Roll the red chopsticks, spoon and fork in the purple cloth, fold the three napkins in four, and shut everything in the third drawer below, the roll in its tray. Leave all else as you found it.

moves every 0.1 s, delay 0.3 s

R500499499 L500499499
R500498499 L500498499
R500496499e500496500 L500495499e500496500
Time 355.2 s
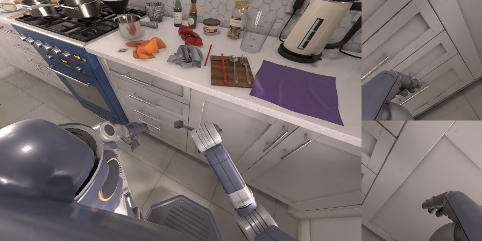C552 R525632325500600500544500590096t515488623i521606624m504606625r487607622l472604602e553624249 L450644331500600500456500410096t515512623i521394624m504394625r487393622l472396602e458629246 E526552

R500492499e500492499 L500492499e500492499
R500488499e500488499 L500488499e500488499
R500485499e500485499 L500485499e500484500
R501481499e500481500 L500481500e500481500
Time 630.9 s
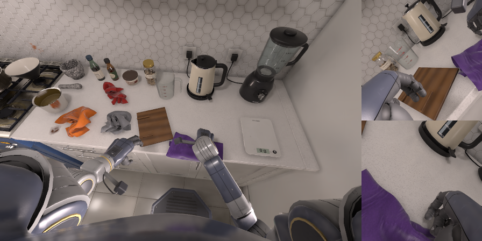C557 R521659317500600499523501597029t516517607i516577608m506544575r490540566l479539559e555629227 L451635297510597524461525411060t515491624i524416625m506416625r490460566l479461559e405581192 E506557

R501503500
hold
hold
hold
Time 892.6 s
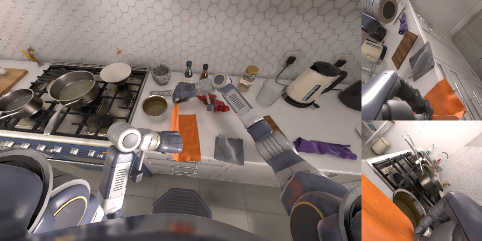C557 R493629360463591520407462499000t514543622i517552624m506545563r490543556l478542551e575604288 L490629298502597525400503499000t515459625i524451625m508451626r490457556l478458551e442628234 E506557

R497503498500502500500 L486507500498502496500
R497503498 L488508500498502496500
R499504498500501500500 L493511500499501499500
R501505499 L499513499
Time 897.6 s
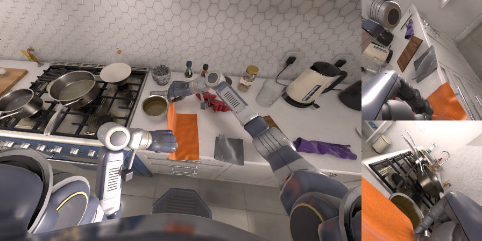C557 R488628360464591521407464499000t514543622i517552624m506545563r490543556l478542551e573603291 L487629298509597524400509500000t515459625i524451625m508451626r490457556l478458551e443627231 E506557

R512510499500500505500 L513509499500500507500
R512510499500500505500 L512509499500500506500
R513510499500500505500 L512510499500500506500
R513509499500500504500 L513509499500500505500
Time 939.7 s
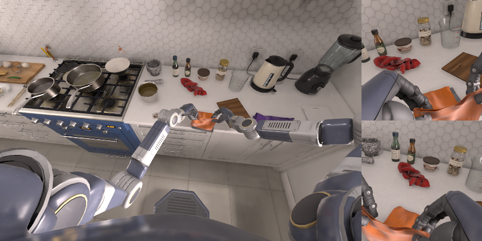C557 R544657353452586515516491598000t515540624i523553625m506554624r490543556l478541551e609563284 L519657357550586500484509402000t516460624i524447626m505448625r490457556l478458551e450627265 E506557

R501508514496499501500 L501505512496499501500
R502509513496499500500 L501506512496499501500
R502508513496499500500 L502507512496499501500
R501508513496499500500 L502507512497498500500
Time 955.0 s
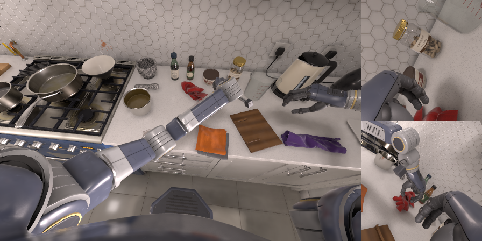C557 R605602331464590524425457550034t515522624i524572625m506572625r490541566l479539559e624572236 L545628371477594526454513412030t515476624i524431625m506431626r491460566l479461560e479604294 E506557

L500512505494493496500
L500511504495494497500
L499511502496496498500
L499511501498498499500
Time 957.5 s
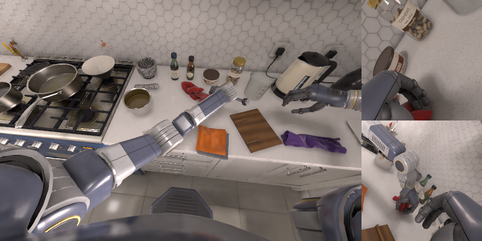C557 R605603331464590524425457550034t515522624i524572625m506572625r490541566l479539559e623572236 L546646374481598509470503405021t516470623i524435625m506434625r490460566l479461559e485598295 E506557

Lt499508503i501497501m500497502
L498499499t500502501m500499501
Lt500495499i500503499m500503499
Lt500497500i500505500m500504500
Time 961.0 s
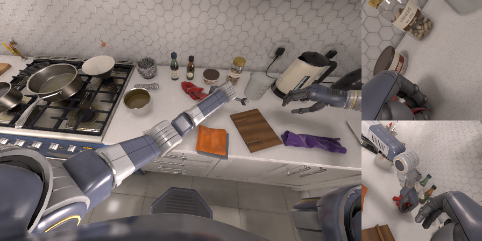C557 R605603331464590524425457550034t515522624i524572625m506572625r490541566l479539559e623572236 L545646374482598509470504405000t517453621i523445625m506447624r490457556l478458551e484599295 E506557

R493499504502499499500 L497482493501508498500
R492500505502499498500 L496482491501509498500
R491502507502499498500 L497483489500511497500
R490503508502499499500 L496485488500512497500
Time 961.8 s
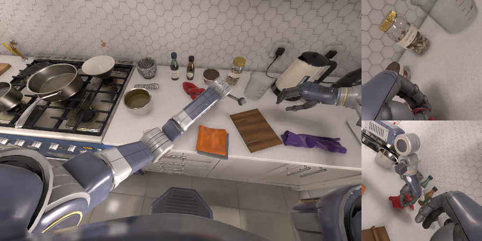C557 R601604335466590526422458546034t515522624i524572625m506572625r490541566l479539559e623574238 L544635369490598515450508414000t517453621i523446625m506447624r490457556l478458551e476607293 E506557

R488505510503499500500e499502510 L495490486499514497500
R488506510503499500500e498504509 L494490486499514497500
R488506510503500499500e498504509 L494490486499514497500
R487506511503500499500e497506510 L495490486500513497500
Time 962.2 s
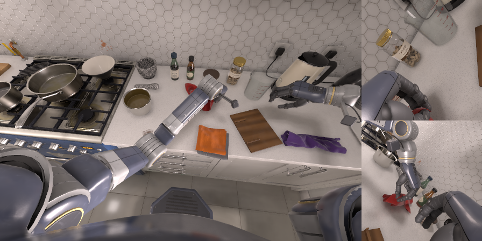C557 R596607341466589529422456544034t515522624i524572625m506572625r490541566l479539559e622577242 L543630362499599516432511428000t517453621i523445625m506447624r490457556l478458551e469612290 E506557

R486506511503500500500 L495492485499513497500
R485506512503500500500 L494494485498514498500
R485506513503499500500 L494495486498514498500
R484506514504499500500 L494497485498514498500
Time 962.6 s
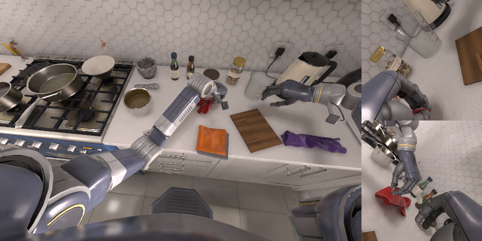C557 R592609345467588533421455542034t515522624i524572625m506572625r490541566l479539559e621578245 L541626357506599515421513441000t517453621i523445625m506447624r490457556l478458551e466614289 E506557

R483507514504500500500 L494497485499514498500t500488495
R483506514503500499500e495505512 L494497485499514498500
R483506513503500500500e495505512 L494497485498514498500
R483506513504500500500e495505512 L494497486498513499500i499509497m499507497
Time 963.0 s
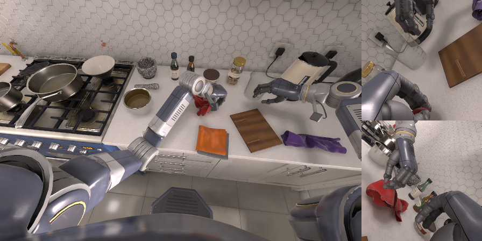C557 R586612352466587536421453539034t515522624i524572625m506572625r490541566l479539559e619582250 L540624351511599510410515458000t517453621i523445625m506447624r490457556l478458551e463615288 E506557

R485506512503500500500 L495497487498512499500
R487505510503500500500 L496497489499510499500
R490503506 L496498492499507499500t500487494i498510496
R494501503 L497499494499505499500
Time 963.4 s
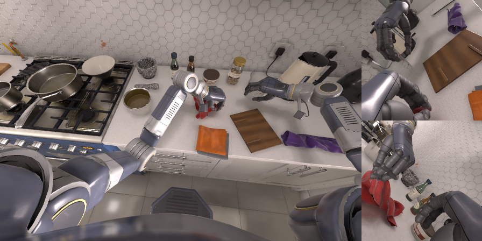C557 R578616359466585541421451536034t515522624i524572625m506572625r490541566l479539559e617585255 L538623344515599505403516480000t518453622i523445625m506448624r490457556l478458551e461616289 E506557

R497500501
hold
R499499499 L499499499
hold
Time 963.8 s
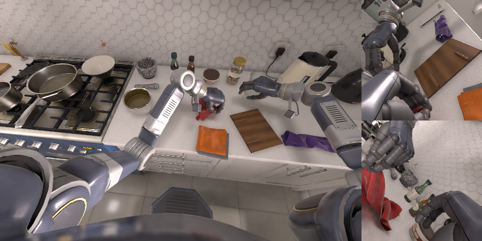C557 R575617362466584543421450535034t515522624i524572625m506572625r490541566l479539559e616586257 L537623341517598502402517489000t518453621i524445625m506449624r490457556l478458551e460616289 E506557

hold
hold
R498499499
R498499500
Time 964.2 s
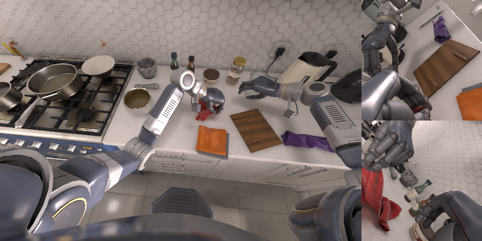C557 R575618362466584543421450535034t515522624i524572625m506572625r490541566l479539559e616586257 L537623341517598502402517489000t518452621i524444625m506450623r490457556l478458551e460616289 E506557

hold
hold
hold
hold
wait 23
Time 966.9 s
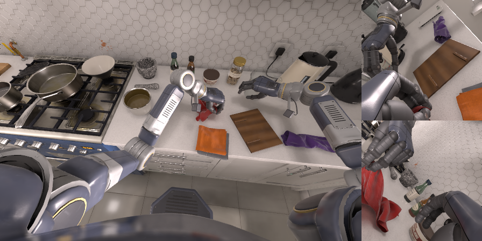C557 R574618362466584543421450535034t515522624i524572625m506572625r490541566l479539559e616586258 L537623341517598502402517489000t518452621i524444626m506451623r490457556l478458551e460616289 E506557

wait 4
L498497499
L497494498500501500500
L496489497
L495486496500502500500
L494482496500503500500
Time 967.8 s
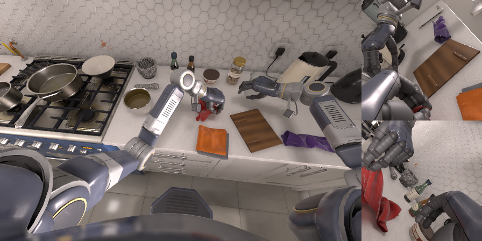C557 R574618362466584543421450535034t515522624i524572625m506572625r490541566l479539559e616586258 L536622341517598502402517489000t518452621i524444626m506451623r490457556l478458551e460616289 E506557

L493480496500503500500
L492479495500503500500
L492479494500503500500
L492478494500502500500
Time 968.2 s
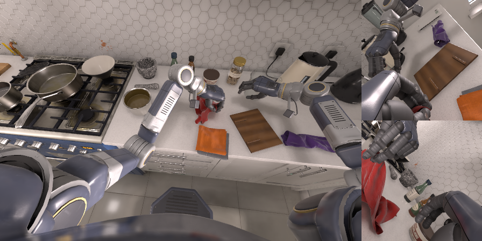C557 R574618362466584543421450535034t515522624i524572625m506572625r490541566l479539559e616586258 L535617340517598502402517492000t518452621i524444626m506451623r490457556l478458551e460614291 E506557

L491479493500502500500
L491480492
L491481492500501500500
L492482493499502500500
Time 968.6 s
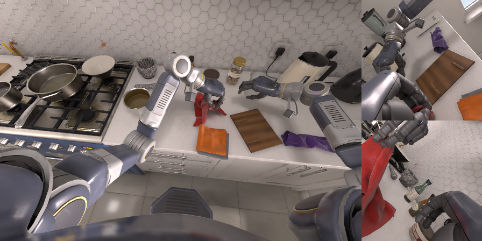C557 R574618362466584543421450535034t515522624i524572625m506572625r490541566l479539559e616586258 L532608338517598501402517496000t518452621i524444626m506451623r490457556l478458551e461611294 E506557

L494484494
L495489496
L496493497
hold
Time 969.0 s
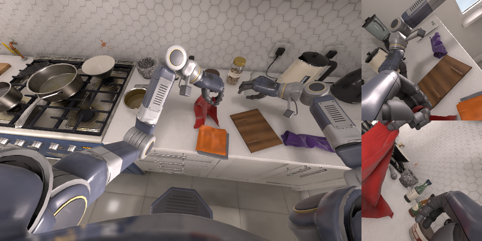C557 R574617362466584543421450535034t515522624i524572625m506572625r490541566l479539559e616586258 L529599335517598500402517498000t518452621i524444626m506451623r490457556l478458551e461609297 E506557

hold
hold
hold
hold
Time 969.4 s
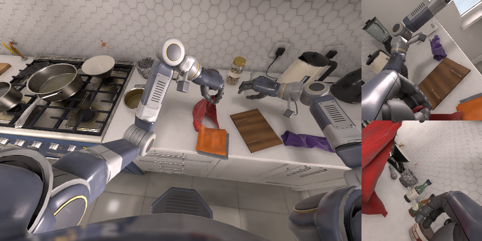C557 R574618362466584543421450535034t515522624i524572625m506572625r490541566l479539559e616586258 L528596334517598500402517499000t518452621i524444626m506451623r490457556l478458551e461608298 E506557

hold
L499500499
hold
hold
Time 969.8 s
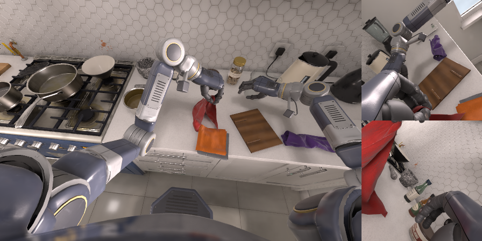C557 R574618362466584543421450535034t515522624i524572625m506572625r490541566l479539559e616586258 L528596334517599500402517499000t518452621i524444626m506451623r490457556l478458551e461608298 E506557

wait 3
R499499497500501500500
R499499496498503501500
R500498493496506502500
R501498490495508503500
R501498487493510504500
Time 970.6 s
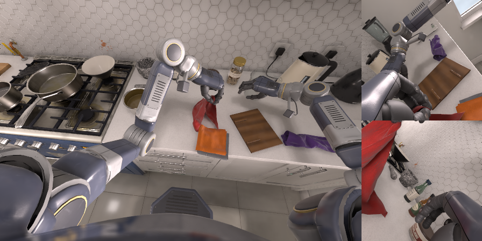C557 R575617362466584543421450535034t515522624i524572625m506572625r490541566l479539559e616587257 L528596334517599500402517499000t518452621i524444626m506451623r490457556l478458551e461608298 E506557

R501497486492512505500e508491482
R502497486491513505500e508489482
R502497486491512504500
R501497485491512504500
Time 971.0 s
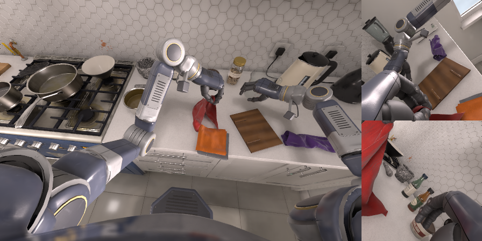C557 R575617358467586540428450548034t515522624i524572625m506572625r490541566l479539559e617586251 L528596334517599500402517499000t518452621i524444626m506451623r490457556l478458551e461608298 E506557

R502497485491513505500 L498499499501500500500
R502497486491513505500
R502497486491512505500e508478487
R502498486491512505500 L499500499
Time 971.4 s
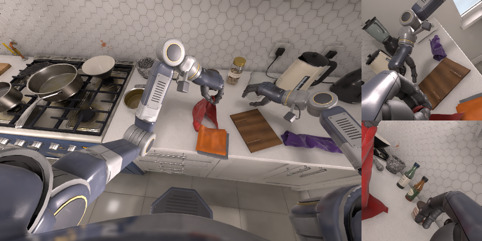C557 R577616352468588534443453567034t515522624i524572625m506572625r490541566l479539559e621581243 L528597334517599500402517499000t518452621i524444626m506451623r490457556l478458551e461608298 E506557

R501498486492513505500i500501500
R499499486493513505500i500499500
R496500486494514506500i500501500
R493501487495514506500t501504500i500499501m500498500
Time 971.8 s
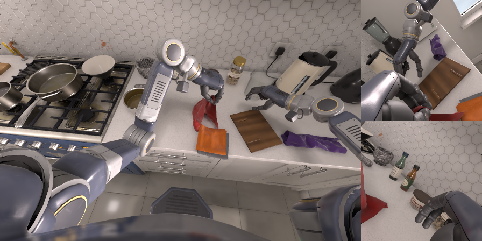C557 R578615346467590528461459583034t515522624i524572625m506572625r490541566l479539559e624572236 L527596334517599500401517499000t518452621i524444626m506451623r490457556l478458551e461608298 E506557

R491502488497513505500t500500501m500499500
R493501492499508503500t501504500i499498500m500498500e501478503
R496500496499503502500t500498500i500499500m500501500e500504497 Le500499500
R499499499e499523492
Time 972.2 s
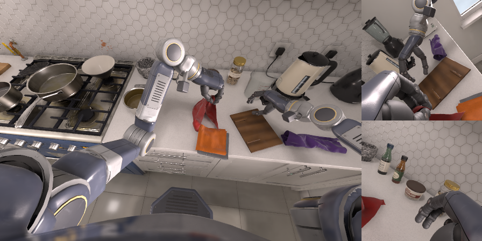C557 R577616341465590527482465592034t515523624i524573625m506571625r490541566l479539559e626559233 L527596334517599500401517499000t518452621i524444626m506451623r490457556l478458551e461608298 E506557

R500499500500500500500e498530490
Re496533491
R499499499e493538490
Re490542491
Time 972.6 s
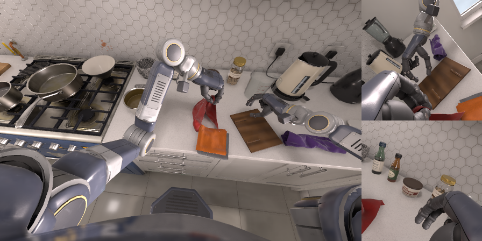C557 R575616339464589528490466594033t515523624i524571626m506571625r490541566l479539559e626558231 L528597334517599500401517499000t518452621i524444626m506451623r490457556l478458551e461608298 E506557

Re487543493
Re484543496
Re481543498
Re478542500
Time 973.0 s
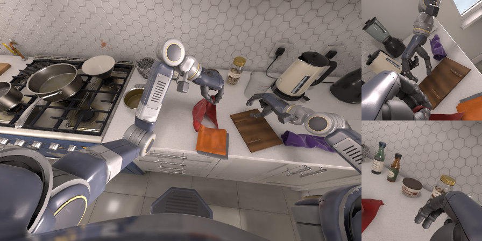C557 R575616339464589528490466594034t515522624i524571626m506571625r490541566l479539559e623574227 L528596334517599500401517499000t518452621i524444626m506451623r490457556l478458551e461608298 E506557

Re476540503
Re474538506
Re472535508
Re471532510
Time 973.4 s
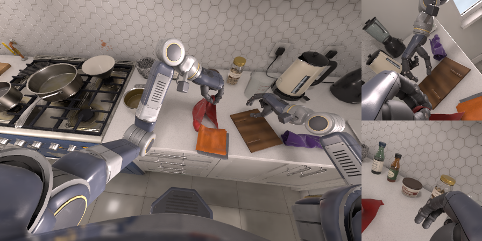C557 R575616339464589528490466594034t515522624i524571626m506571625r490541566l479539559e612597225 L528596334517599500401517499000t518452621i524444626m506451623r490457556l478458551e461608298 E506557

Re471530512
Re471527514
Re471523515
Re472519515
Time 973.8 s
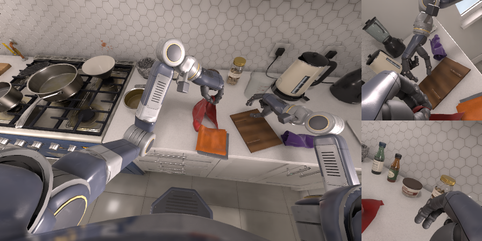C557 R575617339464589528490466594034t515522624i524571626m506571625r490541566l479539559e599612229 L528597334517599500401517499000t518452621i524444626m506451623r490457556l478458551e461608298 E506557

Re473516515
R498499498500501500500e474514514
R494501494499506502500e471514504
R490503489499512505500e466514494
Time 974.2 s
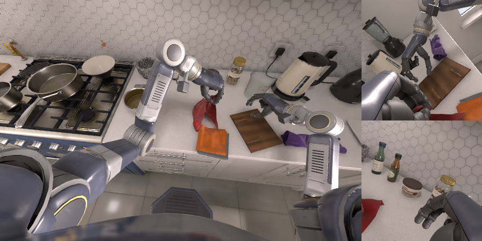C557 R575616339464589528490466594034t515522624i524571626m506571625r490541566l479539559e589619234 L528597334517599500401517499000t518452621i524444626m506451623r490457556l478458551e461608298 E506557

R488503487498515506500
R488502488498514506500
R492501492499508504500e469507500
R497500497500503501500e481503505
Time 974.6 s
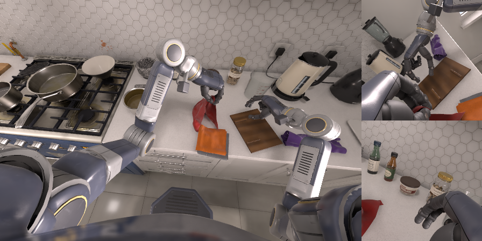C557 R573617337463588531500467594034t515522624i524571626m506571625r490541566l479539559e576625235 L528597334517599500401517499000t518452621i524444626m506451623r490457556l478458551e461608298 E506557

Re490502507
Re493501507
Re494501506
Re494500506
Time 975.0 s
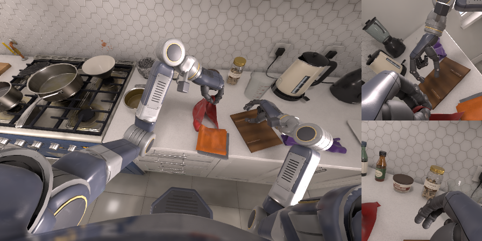C557 R571618334462586535515469594034t515522624i524571626m506571625r490541566l479539559e562629235 L528596334517599501402517499000t518452621i524444626m506451623r490457556l478458551e461608299 E506557

hold
Re495500505
hold
Re494500506
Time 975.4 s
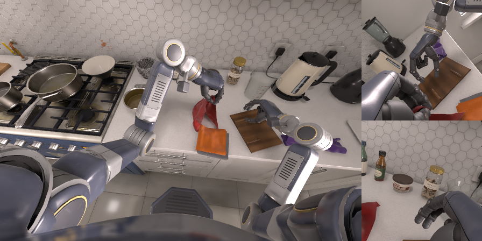C557 R571618334462586535515469594034t515522624i524571626m506571625r490541566l479539559e559629237 L528596334517599500401517499000t518452621i524444626m506451623r490457556l478458551e461608298 E506557

hold
Re495500505
R498500497500502501500t500501500i500499500m500499500
R492502492499508504500
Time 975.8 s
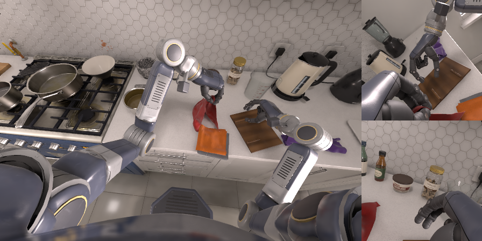C557 R571618334462586534515469594034t515522624i524571626m506571625r490541566l479539559e556629239 L528597334517599500401517499000t518452621i524444626m506451623r490457556l478458551e461608298 E506557

R490503488498513506500
R487503487498515506500
R486504487498515506500
R485505487499515506500
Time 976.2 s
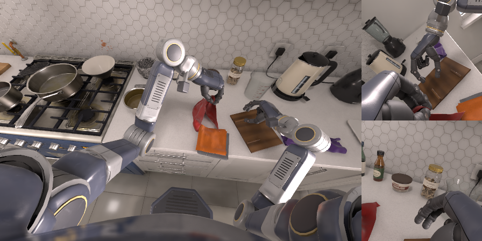C557 R569619333462585536520470593033t515523624i524571626m506571625r490541566l479539559e552629237 L528597334517599500401517499000t518452621i524444626m506451623r490457556l478458551e461608298 E506557

R484507489500515506500
R482508489500515505500e484490464
R480509489500515505500
R479510490501516505500
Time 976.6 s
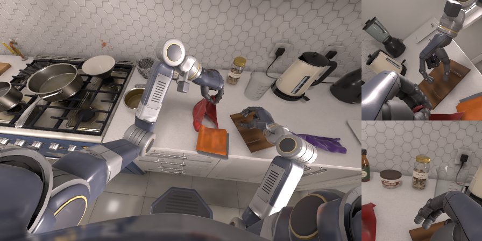C557 R564621328463583542543476587032t515523624i524570626m506570625r490541566l479539559e543628226 L528596334517599500401517499000t518452621i524444626m506451623r490457556l478458551e461608298 E506557

R479509491501515504500
R481508492501513504500e488487477
R485507494501511503500e490489484
R490505496501507502500e494493490
